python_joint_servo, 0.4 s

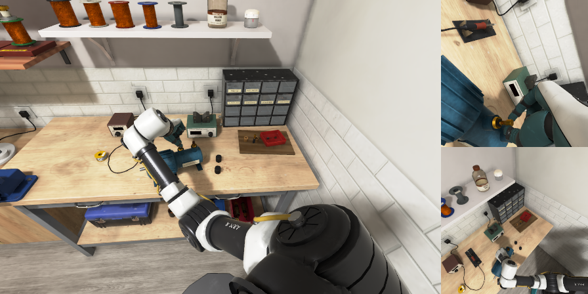R joints 37 1 85 -35 -92 10, 557 -350 973, -18 -37 -91, 87 -49 2, 0, tips 15 35 124, 16 56 125, 7 44 66, -10 42 58, -22 41 53. Torso joints 358. Base. Head -46 42. Camera 65 -63 1465, 50 -53 -68, -72 -70 2
arm.servo_j([0.652, 0.013, 1.481, -0.618, -1.605, 0.182])
arm.gripper.move(0.000)
arm.move_thumb(0.015, 0.035, 0.124)
arm.move_index(0.016, 0.056, 0.125)
arm.move_middle(0.007, 0.044, 0.066)
arm.move_ring(-0.010, 0.042, 0.058)
arm.move_little(-0.022, 0.041, 0.053)
torso.move(0.358)
base.move(0.000, 0.000, 0.000)
head.move(-0.799, 0.728)

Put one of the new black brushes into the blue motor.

arm.servo_j([0.635, 0.014, 1.469, -0.617, -1.580, 0.199])
arm.move_thumb(0.016, 0.039, 0.123)
arm.move_index(0.017, 0.051, 0.123)
arm.move_middle(0.007, 0.044, 0.065)
arm.move_ring(-0.010, 0.042, 0.057)
arm.move_little(-0.022, 0.040, 0.053)
